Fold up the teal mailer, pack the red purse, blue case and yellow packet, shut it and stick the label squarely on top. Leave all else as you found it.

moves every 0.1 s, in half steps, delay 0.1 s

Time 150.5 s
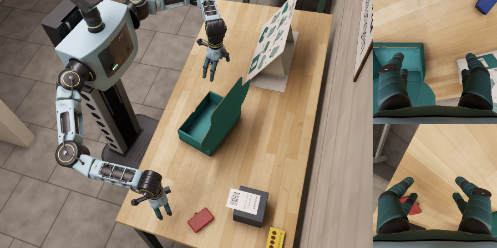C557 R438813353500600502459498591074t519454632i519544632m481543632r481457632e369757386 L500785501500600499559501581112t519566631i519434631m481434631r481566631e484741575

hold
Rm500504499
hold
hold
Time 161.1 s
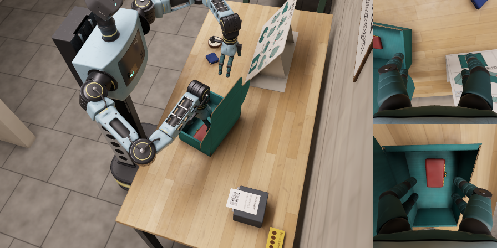C557 R482804444500600500419500559068t519458631i519542631m481543631r481457631e431762388 L516785506500600499545501589112t519566631i519434631m481434631r481566631e487741576

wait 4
R498500499
R499500497
hold
hold
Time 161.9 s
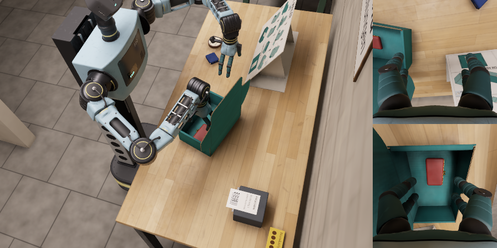C557 R482802443500600500419500559068t519458631i519542631m481543631r481457631e431762388 L516785506500600499545501589112t519566631i519434631m481434631r481566631e487741576

hold
R467488478500514500500t500497500i500503500m500502500r500498500e478482471 L506514538500492500500t500497500i500504500m500503500r500497500
R437476455500530500500t500495500i500505500m500504500r500496500e451468445 L514530575500484500500t500493502i500511503m500511503r500489503
R412466438498542499500i500505500 L521542605500476500500t500496500i500504500m500504500r500496500
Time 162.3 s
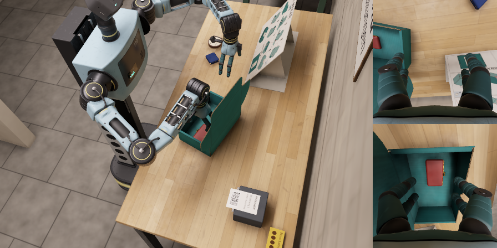C557 R477801439500600500425500566074t519455631i519545631m481545631r481455631e428760385 L517788512500600499541501591106t519562632i519439632m481439633r481561632e485742580

R401462432500548500500t500495500i500505500m500505500r500495500 L521546615500474500500t500496499i500503499m500503499r500497499
R402462430499550502500i500504500m500504500 L523548618503474499500i500501498m500500498r500499498
R405464427499550502500t500495500i500505500m500505500r500495500 L525550619503474499500t500497499i500503499m500507499r500493499
R413468421499550502500 L525550619503474499500t500495500i500504500m500504500r500496500
